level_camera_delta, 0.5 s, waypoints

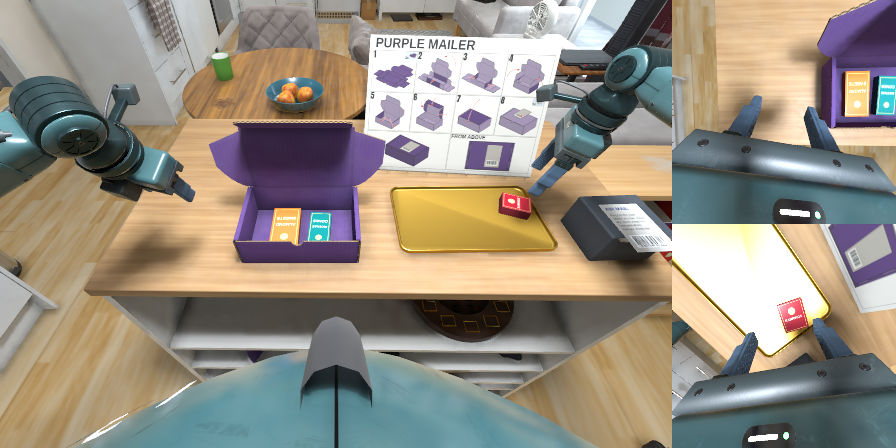R 396 391 470, -17 98 8, 45 1 89, 78. L -279 346 382, -2 88 47, 97 14 -21, 60. Base. Head 0 49. Camera 1366, 0 75 66, 100 0 0

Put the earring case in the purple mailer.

R518524509500491498500 L500500500 E501500
